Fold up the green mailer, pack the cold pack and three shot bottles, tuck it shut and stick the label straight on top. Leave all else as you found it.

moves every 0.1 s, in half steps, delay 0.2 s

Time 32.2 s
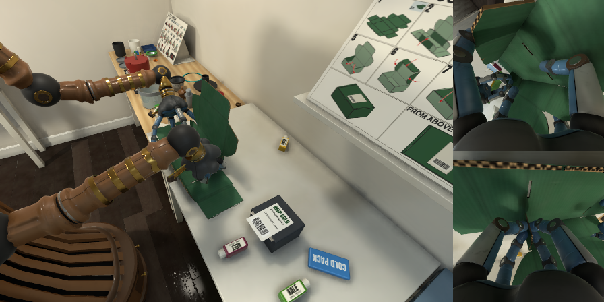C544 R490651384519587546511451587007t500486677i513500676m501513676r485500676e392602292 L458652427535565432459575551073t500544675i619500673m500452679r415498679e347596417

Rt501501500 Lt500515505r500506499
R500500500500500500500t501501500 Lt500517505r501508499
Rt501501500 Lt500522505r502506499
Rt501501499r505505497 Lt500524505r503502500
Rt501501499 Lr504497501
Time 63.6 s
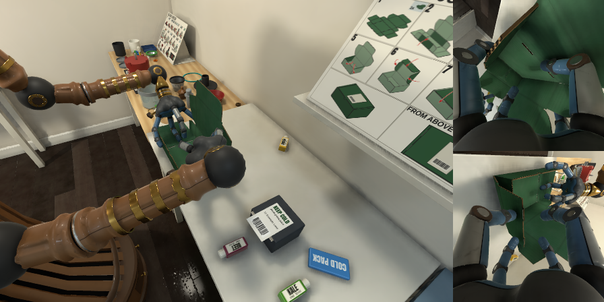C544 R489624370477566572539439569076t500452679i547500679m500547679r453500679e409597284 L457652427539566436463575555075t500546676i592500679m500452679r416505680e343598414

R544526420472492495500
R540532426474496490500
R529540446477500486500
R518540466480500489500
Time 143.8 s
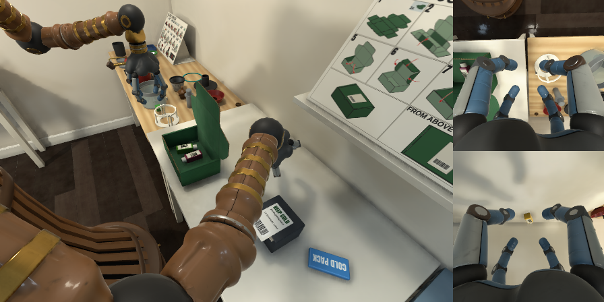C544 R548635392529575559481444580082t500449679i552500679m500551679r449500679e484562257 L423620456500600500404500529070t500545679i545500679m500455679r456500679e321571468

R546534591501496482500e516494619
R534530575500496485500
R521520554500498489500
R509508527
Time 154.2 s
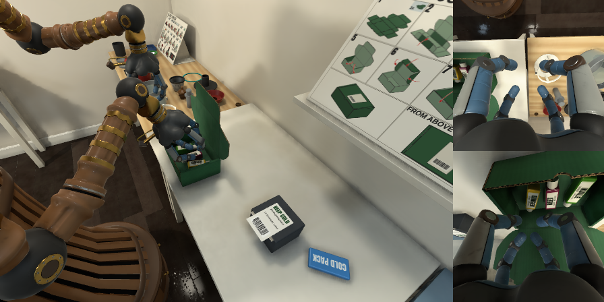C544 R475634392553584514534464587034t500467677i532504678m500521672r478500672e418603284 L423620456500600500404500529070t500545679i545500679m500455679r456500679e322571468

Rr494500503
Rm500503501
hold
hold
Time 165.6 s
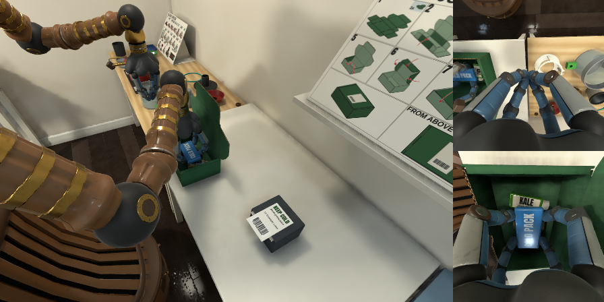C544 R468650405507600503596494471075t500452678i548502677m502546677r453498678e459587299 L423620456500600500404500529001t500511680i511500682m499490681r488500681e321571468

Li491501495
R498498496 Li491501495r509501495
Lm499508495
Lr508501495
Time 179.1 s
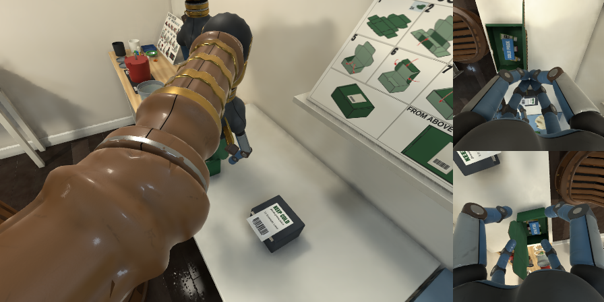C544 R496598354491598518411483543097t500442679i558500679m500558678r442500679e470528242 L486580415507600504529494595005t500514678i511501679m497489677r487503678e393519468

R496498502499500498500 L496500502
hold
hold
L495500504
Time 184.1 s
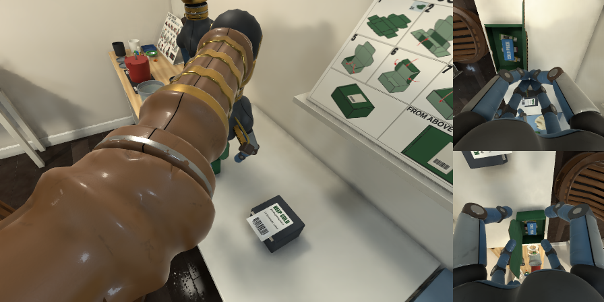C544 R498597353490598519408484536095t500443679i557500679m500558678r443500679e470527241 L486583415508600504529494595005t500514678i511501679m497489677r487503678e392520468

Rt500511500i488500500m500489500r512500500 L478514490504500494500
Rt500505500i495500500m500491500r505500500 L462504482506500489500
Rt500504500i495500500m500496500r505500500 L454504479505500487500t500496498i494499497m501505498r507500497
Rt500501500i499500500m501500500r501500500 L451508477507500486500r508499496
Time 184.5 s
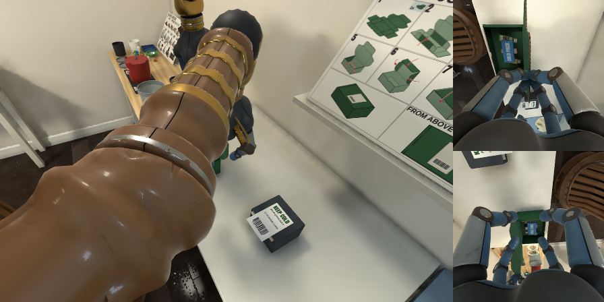C544 R498597353490598519408484536068t500457679i544500679m500545679r456500679e470527241 L483587414511599506529491595004t500514678i510502678m497490677r487503678e390522469

Rt500505498i494500498m500496498r506500498 L454514479510500483500m502506497
Rt500501500i498500500m500498500r502500500 L459522481510500478500t500496498i494499497m502506497
Rt500503499i496500499m500496499r504500499 L468534486514500472500r507499497
Rt500505498i492500497m500492497r508500497 L477550492517500469500t500496499
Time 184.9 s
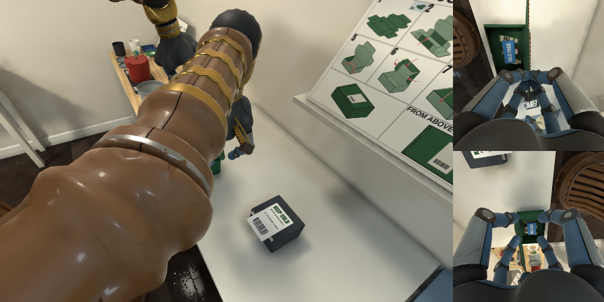C544 R498597353490598519408484536060t500461678i540500678m500541678r460500678e470527241 L474589409524596513527481594003t500513677i509502678m497491677r488502678e383526473

Rt500499501i501500501m500500501r499500501 L488562498516500471500m502506498r507499497
L498564501513500475500t500496498i493499496r508498496
Rt500496502 L502556504510500478500t500495498
L501552502509500481500i493498496m502507497r508497496e489526494
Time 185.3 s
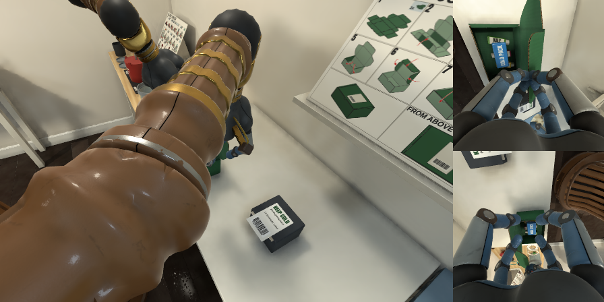C544 R497597353490598519408484536054t500463678i536500677m500537677r464500677e470528241 L471598408544587523521465591002t500512678i509502678m498491678r488503678e378533474

L501550502508500483500i492499496m502508496r509498496
L504548505507500486500t500494497i490499495m501509495r510498495
L509546507506500489500i488500494m501511494r511498495
L510542509507500491500t500493496i487500493m500513493r512498494
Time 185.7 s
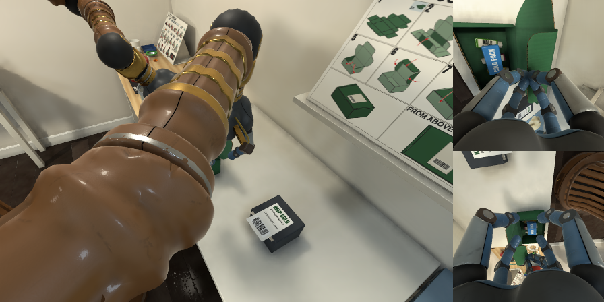C544 R498597353490598519408484536059t500460679i539500679m500539679r461500679e470527241 L472608408555578529516456589003t500512678i511500679m500489679r489502678e375539473

L507528506504500494500t500492496i485500491m500515491r513498493
Lt500491495i485500491m501515491r514499492
Li484500490m501516490r515499491
Lt500490494i483500489m501517489r516499490
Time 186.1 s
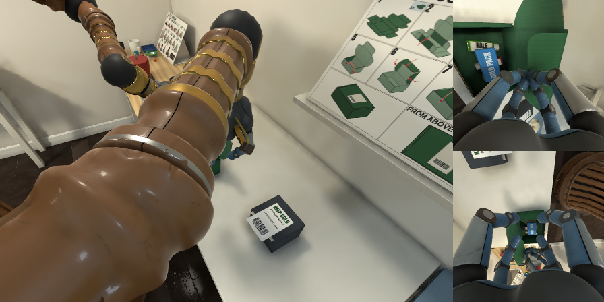C544 R498597353490598519408484536059t500460679i539500679m500539679r461500679e470527241 L475615410559574532513452587002t500511678i510500679m499490679r489501678e374543471

Lt500489494i482500489m501518489r517499490
Lt500489493i481500488m501519488r518499489
R496498502 Lt500488493i480500487m501520487r519499488
R495498504 Lt500493496i488500493m501512493r512499493
Lt500499499i496501497m500504497r503498498
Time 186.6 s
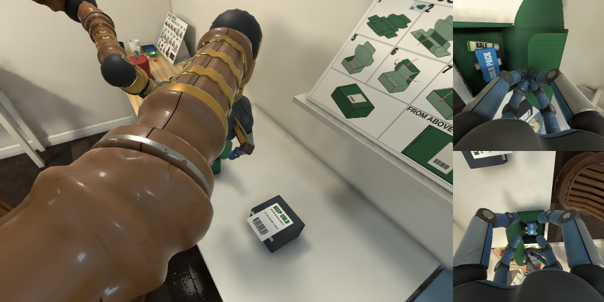C544 R498597353490598519408484536059t500460679i539500679m500539679r461500679e470527241 L474615410559574531513452587001t500511678i509500679m499490679r490501678e374544471

hold
R496498502 Li494501497m500505497r505498498
Lt500489494i482500489m500517489r517498490
L496492500497500503500t500488493i481500488m500519488r518499489
L487466495491500515500t500500497i495500494m501505494r505499494
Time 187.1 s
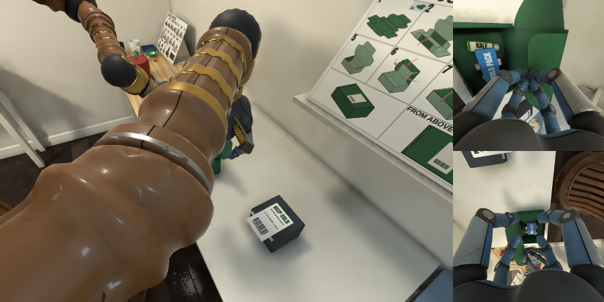C544 R497597353490598518408484536059t500460679i539500679m500539679r461500679e470527241 L474615410559574532513452587004t500512678i511500679m499489679r489501678e374544471

L481442491487500525500t500516501i516500500m501483500r483499500
L478432490483500536500t500529503i533500504m501473501r472499501
L479430492479500542500t500525503i528500502r474499502
L485430500473500544500t500515500m500482502r480500502
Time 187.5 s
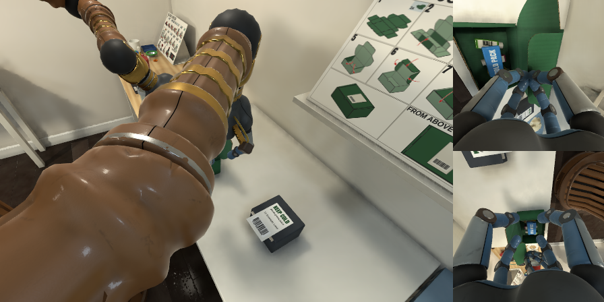C544 R497597353490598519408484536059t500460679i539500679m500539679r461500679e470527241 L472609408552581527517459589007t500514677i512500677m499488677r488501676e375540473

L496436515470498541500r491500501
L511454541470498531500m500496500r496500501
L522470562469496520500
L527480573470494515500
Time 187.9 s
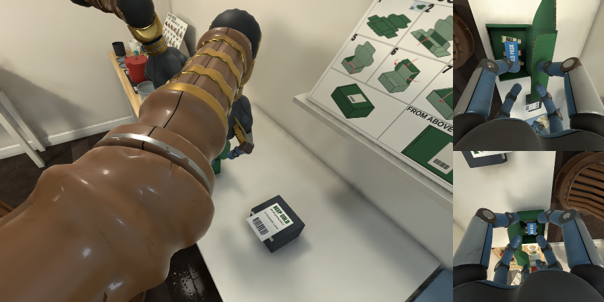C544 R497597353490598519408484536059t500460679i539500679m500539679r461500679e470527241 L468596408524596511526483595058t500539679i539500679m500462679r461500678e378531475

R496496511 L525484572471494513500e483500512
R496494532 L516490572474496511500e483498512
R497490560 L503496568482496508500e481504511
R496486587498500501500 L486506563e471506514
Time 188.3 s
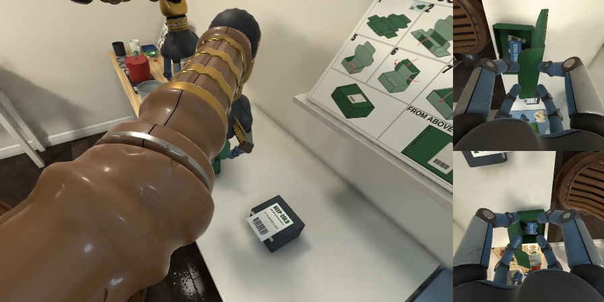C544 R497597354490598519408484536059t500460679i539500679m500539679r461500679e470527242 L474591422512599489523508597060t500540678i539500679m500460679r460500679e373530478

R494484603 L476510552
R494484603500500500500 L482506529
R494484592e522488593
R496486571e517486575 L497498497500500500500
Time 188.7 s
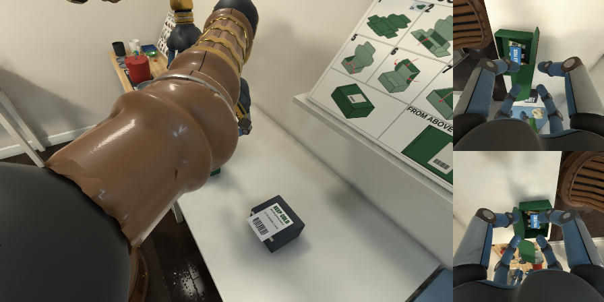C544 R497595371489598517408484536059t500460679i539500679m500539679r461500679e476526258 L472592435508598481521517596060t500540678i539500679m500460679r460500679e367531482

R499490548
R499494522
hold
R497498499500500500500
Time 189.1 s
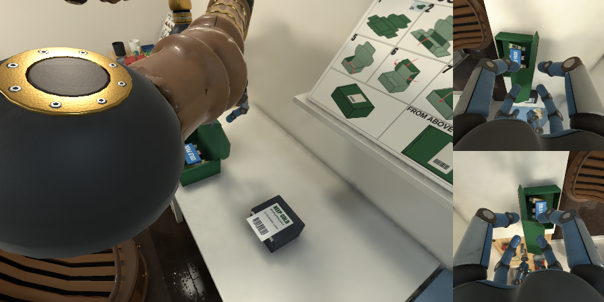C544 R496592388489598517408484536059t500460679i539500679m500539679r460500679e480523273 L471592436508598481521517596060t500540678i539500679m500460679r460500679e366532482

hold
hold
hold
hold
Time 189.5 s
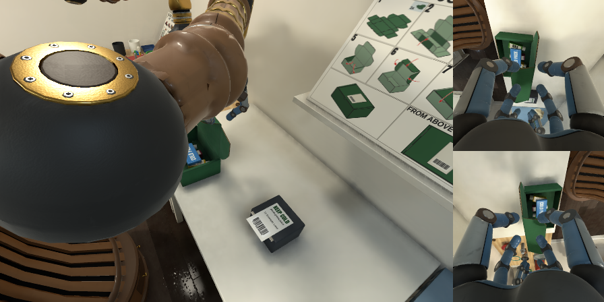C544 R496592389489598517408484536059t500460679i539500679m500539679r460500679e480523274 L471592436508598481521517596060t500540678i539500679m500460679r460500679e366532482

R497500497 L498496496
R498500496
R498498496
hold
R497498499
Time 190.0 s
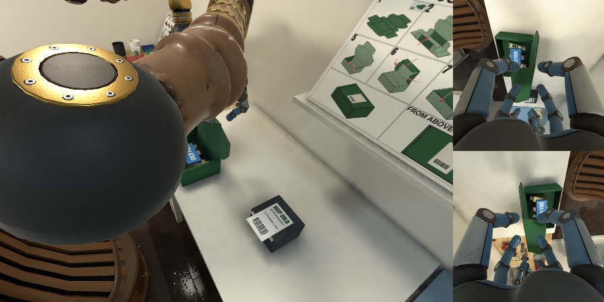C544 R497592388489598517408484536059t500460679i539500679m500539679r460500679e480523274 L471592435508598481521517596060t500540678i539500679m500460679r460500679e366532482

hold
R500514500501500502500 L500512500
R503534501500500504500 L503532501499500503500
R497546499 L499548498498500501500
R491548495503500497500 L491552495500500496500
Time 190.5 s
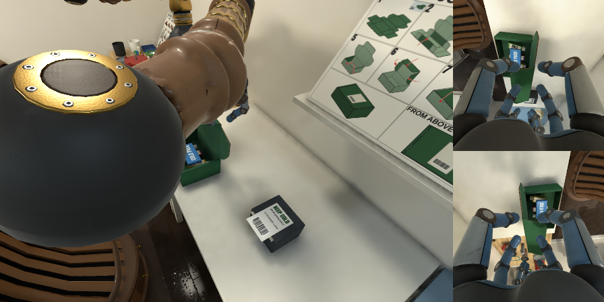C544 R497594388488598517408482536059t500460679i539500679m500539679r460500679e479524274 L472594436508598481521517596060t500540678i539500679m500460679r460500679e366532482

R484550489508502492500e487530480 L482550493501500491500e475530498
R479550487509504492500 L479548492502498488500
R482548488509506492500 L481548491501494487500
R485548491510510493500 L483548492499488487500
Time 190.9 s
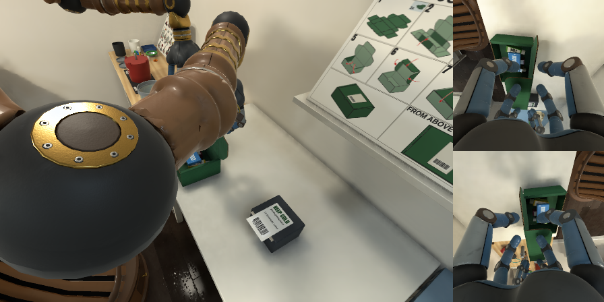C544 R495605387490597520408483536060t500460679i539500679m500540679r460500679e477530272 L470605435511597480522517596060t500540678i539500679m500461679r460500679e363538481

R489536494508526499500 L487536495497474493500
R491520495502544506500 L491518495494458501500
R489508496502552510500e485528491 L491506495491448504500
R489504494505554511500e484530487 L491504493488446503500e482530488
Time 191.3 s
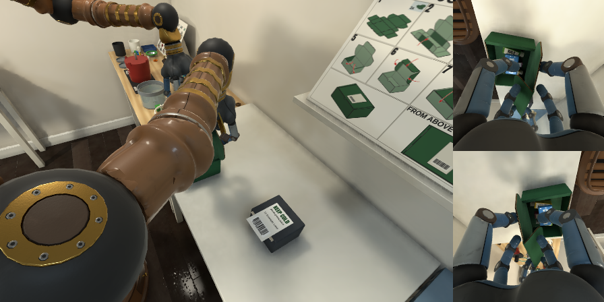C544 R492614386496596527414482548060t500460679i539500679m501540679r460500679e472539265 L467614434521596481508517598060t500540679i539500679m501460679r460500679e354547480

R487502495507554512500m497500500e475538482 L490502491485446500500t500500501m497500500
R486502497513552514500m496500500e467546479 L490502491482446499500m496500500
R483500501518550512500m495500500 L490502487480450493500t500500501m495500500
R481500506522546510500m495500500 L493502479477454488500m494500500
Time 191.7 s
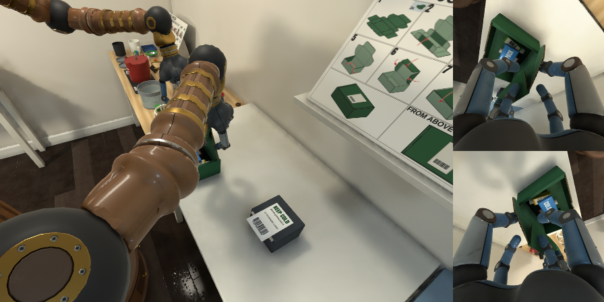C544 R491615385499595532442473577060t500460679i539500679m503540679r460500679e468546261 L466615432527594481469527591060t500540679i539500679m503460679r460500679e348555477

R474498520517532510500m494500500 L501498467482468493500m493500500
R470498537506512508500 L513498455m494499501
R465506526503498497500m496502501 L501506456502500495500m495498501
R456516499508492479500 L474516465510508483500t500498499
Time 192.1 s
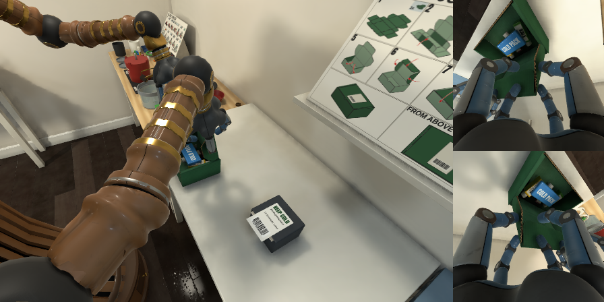C544 R486615388502590544467459585059t500459679i539500679m500538678r460500679e459557256 L466614427537590478448540575060t500541680i539500679m500462678r460500679e340566471

R449520478512490471500e456534447 L454520470517512473500m497497501r501500500
R447522473513488468500t500502499e452532444 L448522470519512472500t500498499m498497501
R452528475511488469500m499502500r503500499 L452526475518510475500r502500499
R459532481509490475500m500502500 L459530481517510478500t500497499m500498501r503499499
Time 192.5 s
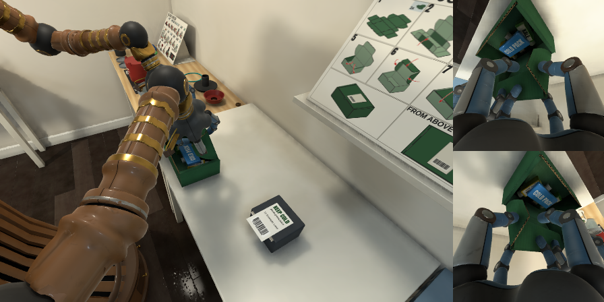C544 R478618388513586549457460581061t500459679i539500679m498539679r458500680e454562252 L461618421548586483458539582061t500541679i539500679m498461679r458500680e332572467

R473524488504492483500t500503499r504500498 L475524487512508486500
Rm501501500r505500498 L489512494t500496499r504499499
R496504500t500504499 Lm500499500
Rm501500500r506500499 Lr505500499
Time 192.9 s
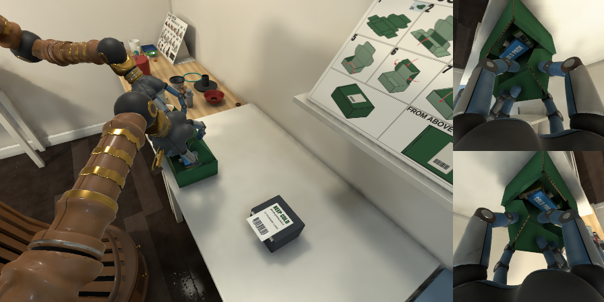C544 R472622384524580555446464576063t500459679i539500679m498541679r458500679e444568242 L454622417559580489468536588063t500541679i539500679m499459679r458500679e317577463

Rt500504499 Lm500500499
Rm500499500r506500499 Lt500496498m500501500
Rt500504499
Rr506500498 Lr505501498
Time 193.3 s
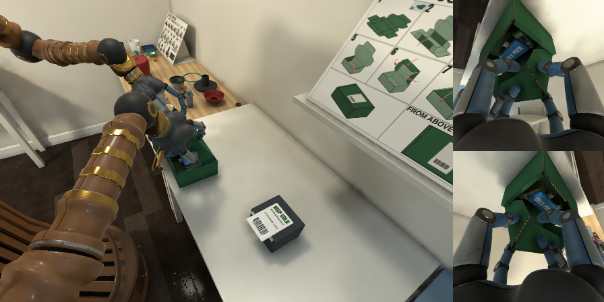C544 R472623384524580555446464576062t500459679i539500679m500541679r458500679e444568242 L454622417559580489468536587062t500540679i539500679m500459679r459500679e316577463

R496502502500498500500m499498500r507500498 Lm499501500
R487506490496488495500 L485506496507512501500m498502500
R474512474488472488500 L466512491516530502500r505501499
R476516469485460480500 L462516497524542500500r505500499
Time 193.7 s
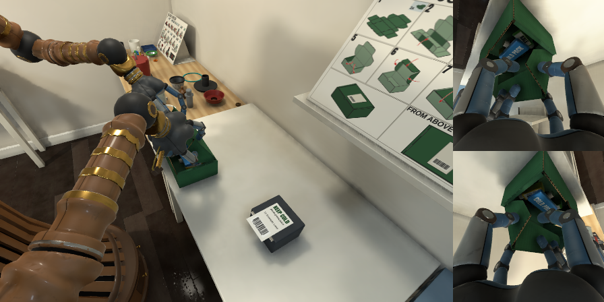C544 R472623384523580555445464576061t500460679i539500679m501541679r459500679e444568242 L454623417558580489468536588061t500540679i539500679m501459679r460500679e316577463

R486518473484454478500t500503499 L471516504528546499500
R498518479485452476500t500499500 L481516511529546496500t500500501m499501499
R503516481487454471500t500497501m498498500 L486518513530544494500t500502501m499501499
R505516482490456467500 L488518514532542488500t500503501
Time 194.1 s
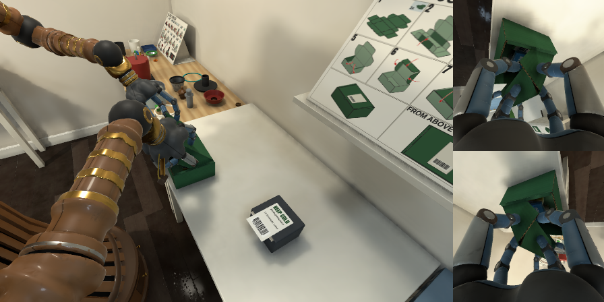C544 R468626378520583553420482558057t500463678i540501679m500540679r461500679e451558238 L447626417555582486498518598057t500537677i539500679m499460679r461500679e316567473

R510518483492458462500i499495500 L492518517535542485500
R505528482498468460500r506503498 L488526514534532479500i500506500m501500500
R496536485505480461500i499492499m500498499 L485536504529520472500i498507499r506497498
R484532487503492477500i500497500 L480532493517510484500i499502500
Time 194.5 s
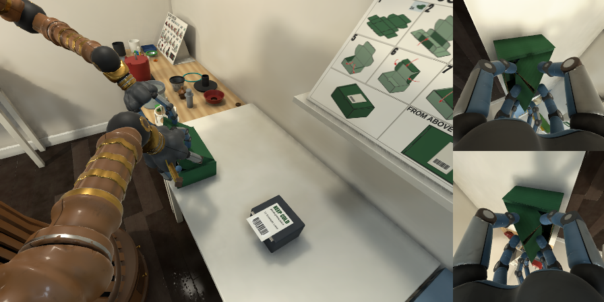C544 R469630375524580555405508530060t500460679i540503679m499540680r460499679e458547237 L446630420559580489529492595060t500540679i541497679m499460679r460501679e317557482

R482524488492500501500 L480522489503500507500
R486518493479504522500m500497499r504502499 L485518491493496529500e557476517
R491514495471504534500i500501500m500498499e573440564 L491514495487494545500r502498499e591454528
R492510497465504539500 L492510497488494553500r501499500e610446527
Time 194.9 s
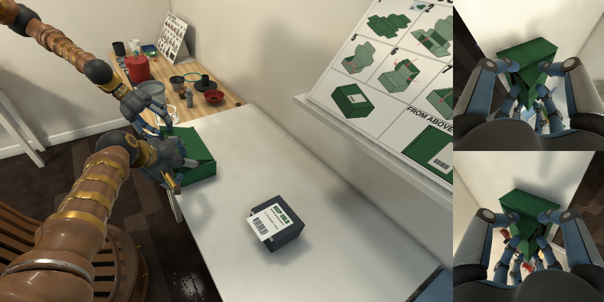C544 R466637373528579555404517524060t500460679i540499679m500540679r462499678e454552234 L442636418562578492534483593060t500540679i540500679m500460679r463500678e312560480

R490510498461506541500r502501500 L492508492490496557500r499500500
R488510498459504537500m500501500 L494510492492498553500r498501501
R491514499462502534500 L497514493495498550500r497501501
R494510501471500523500r501500500 L498510494498498536500
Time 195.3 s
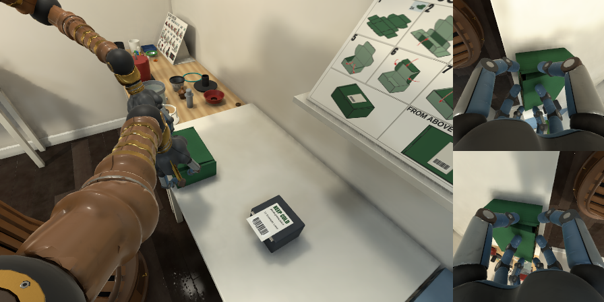C544 R464640371505595531404496527058t500460679i540500679m500538678r462501678e469538249 L440640418528595486532504595060t500540679i539501679m500460679r463499678e333550485

L498502496498500516500
R495500498497500503500r499500500
R495502498
Rt500501500i499500500r500501501 Li499499500
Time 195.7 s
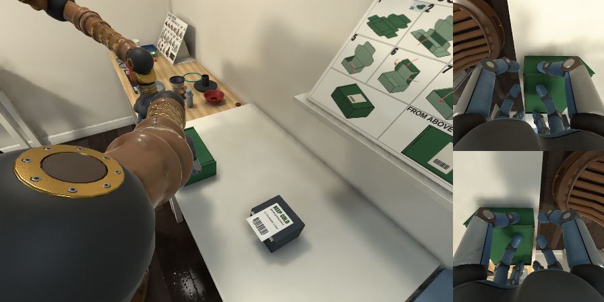C544 R463642371492598516405488528059t500460679i540500679m500539679r463500678e475532264 L439642417509598484530513595060t500540679i539501679m500460679r461500678e348546483

R504486494499500498500t500505500i495500500m500496500r504501501 L500482504501500502500t500494500i495499500m500506500r506500500
R510462483501500493500r503500501 L501454513t500490500m500510500r510499500
R524460464507502480500t500505500i494500500m500496500r505500500e506458458 L506436530508500503500t500496500i495500500m500505500r505500500
R536478441511502465500t500505500i494500500m500496500r505500500e494468435 L508436549517500508500t500495500i495500500m500505500r505500500
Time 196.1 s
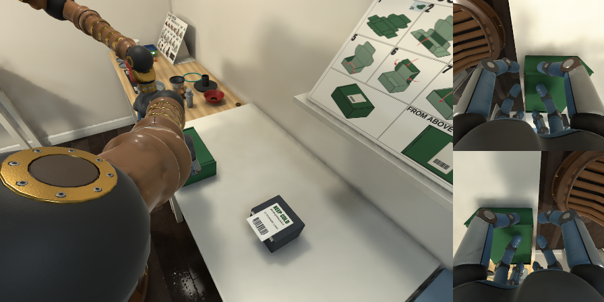C544 R463640370493599516405489528055t500463679i538500679m500538679r463500679e475532263 L439639418508598484530513595055t500537679i537500679m500463679r462500679e348545483

R543492427516502456500m500496500e472496410 L510442554517500510500t500500501i498500500m500501500r501500500
R548500425519504453500m500496500 L510456548515500509500t500495498i494500497m500507497r507500497
R551506426519504453500t500503499i495500498m500496499r505500498 L508466540512500508500t500498500i497500500m500502500r502500500
R553508427519504453500t500501500i499500500m500498500r501500500 L506478528509500505500t500495498i493500498m500506498r507500498
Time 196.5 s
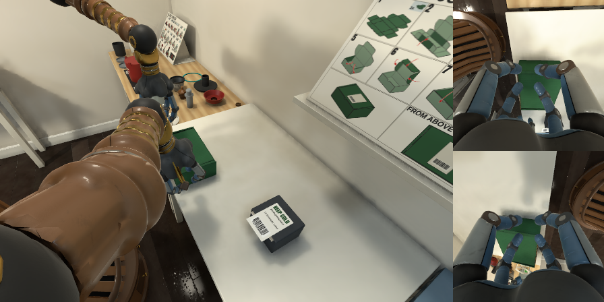C544 R473636358519595525405511530045t500469679i531500679m500533679r469500679e473526248 L440627428503600494529505596044t500532679i533500679m500468679r468500679e352534487

R555510426519504453500 L502490514505500502500t500492496i488500495m500511495r511500495
R555508426519504453500i502500501r498500501 Lt500501501i501500501m500499501r499500501
R555506426519502453500t500499500
R554506429518502455500
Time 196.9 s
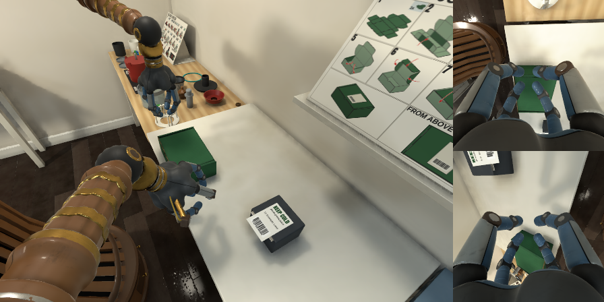C544 R487637342550579536415537536041t500470679i530500679m500531679r470500679e458535225 L442623433500600500529500596028t500524676i523500675m500477675r477500675e355529488

R551506432519502457500
R546508439518502460500
R540508446515502463500e389570476
R538506451515504465500e403566492
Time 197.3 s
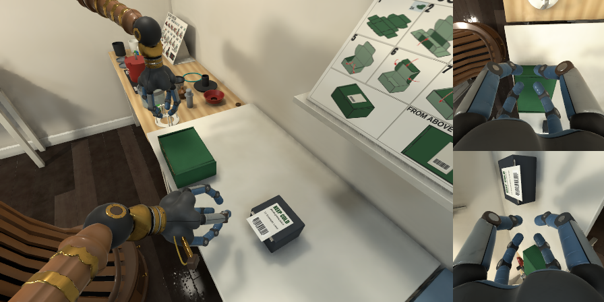C544 R500637328571554544430557544042t500469679i531500679m500531679r469500679e434547208 L442623433500600500529500596039t500529679i530500679m500471679r471500679e355529488

R539508453514502468500e423556503
R536510456514502468500e459538511
R527508467511502476500e491520515
R511504484505500487500e502510510
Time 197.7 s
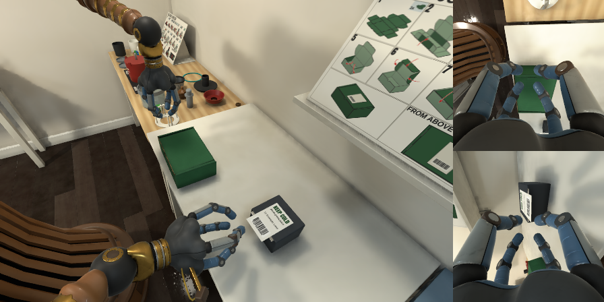C544 R509638317583530548446567551042t500469679i531500679m500531679r469500679e414560204 L441623433500600500529500596039t500530679i530500679m500471679r471500679e356529488

R500500496e502506506
Re502504504 L496498502
hold
hold
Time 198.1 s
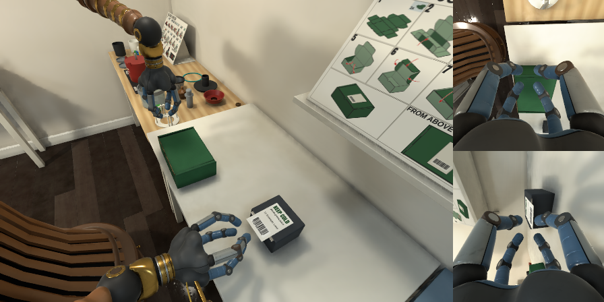C544 R512639314585521549452569554042t500469679i531500679m500531679r469500679e413562205 L442623433500600500529500596039t500530679i530500679m500471679r471500679e356529488

hold
L496500502
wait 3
R516516511502500499500t500505500i494500500m500496500r506500500
R533532521
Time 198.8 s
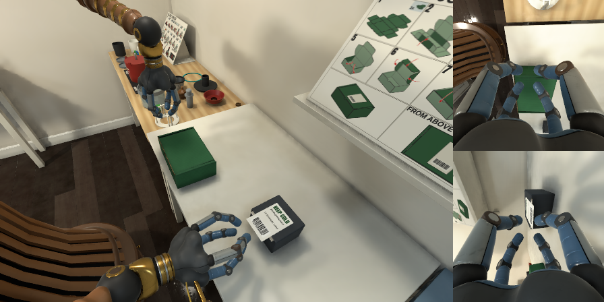C544 R512639314585521548452569554042t500469679i531500679m500531679r469500679e413562205 L441623434500600500529500596039t500530679i530500679m500471679r471500679e355529488

R540530526t500505500m500495500r506500500
R542516526t500505500i494500499m500495500r506500499
R535506522t500505500i494500499m500495500r506500499
R524500516t500505500i494500500m500495500r506500500
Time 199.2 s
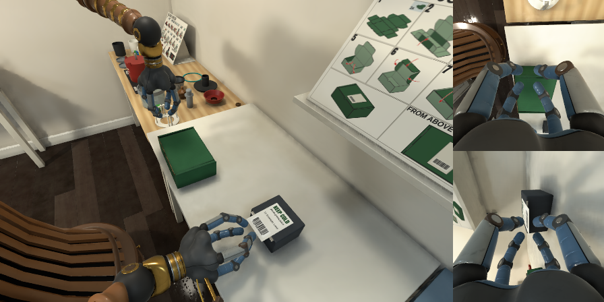C544 R518644318585520549452569554034t500474679i526500679m500527679r474500679e417566212 L441623434500600500529500596039t500530679i530500679m500471679r471500679e355529488

R512496508t500505500i495500500m500495500r505500500
Rt500505500i495500500m500495500r505500500
Rt500505500i495500500m500495500r506500500
Rt500505500i495500500m500495500r505500500
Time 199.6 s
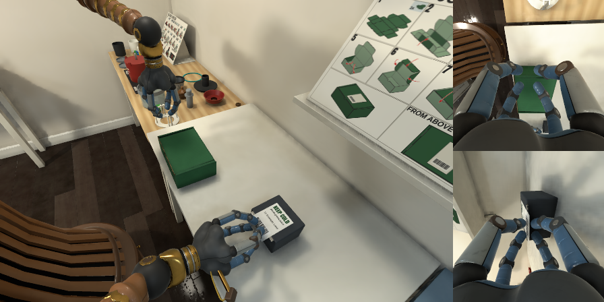C544 R524645321585520549452569554023t500480679i520500679m500522679r480500679e420567216 L441623434500600500529500596039t500530679i530500679m500471679r471500679e355529488

Rt500505500i495500500m500495500r506500500
Rt500505500i494500500m500494500r506500500
Rt500505500i494500500m500494500r506500500
Rt500501499i493500499m500494499r501500499
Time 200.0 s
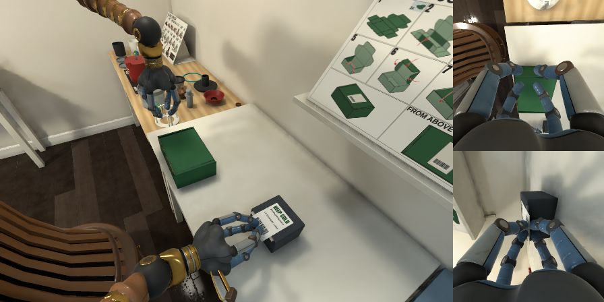C544 R524645321585521549452569554011t500486679i514500679m500517679r486500679e420567216 L441623434500600500529500596039t500530679i530500679m500471679r471500679e355529488

Rt500503498i496500497m500497498r505500497
Rt500506497i492499495m500493496r510500495
Rt500509495i488500492m500490493r515500492
R498496501t500510495i486500492m500487493r516500492
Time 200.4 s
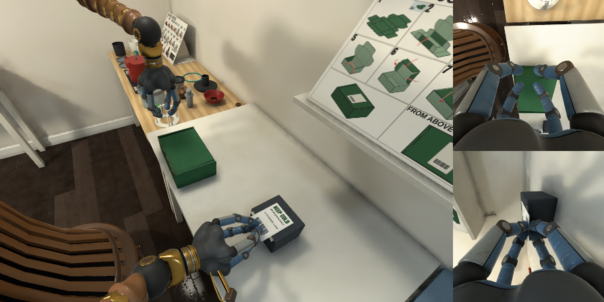C544 R524645321585521549452569554006t500487679i512500681m500513680r487500680e420567216 L441623434500600500529500596039t500530679i530500679m500471679r471500679e355529488

R496488500
R493478499t500507496i488500494m499490495r513500493
R489466496i489500494m499492495r511500493
R486454493i488500494m499490495r512499493
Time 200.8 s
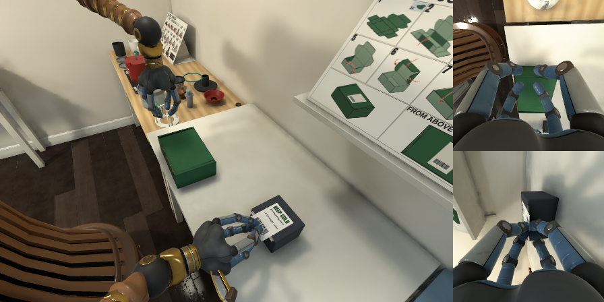C544 R524644321585521549452569554003t500489679i512500679m500512679r489500680e420567215 L441623434500600500529500596039t500530679i530500679m500471679r471500679e355529488

R483446492t500506497i490500495m499492496r511499494
R483444492t500506496i490500494m499492495r511499494
R484448494m499492495
R487454495
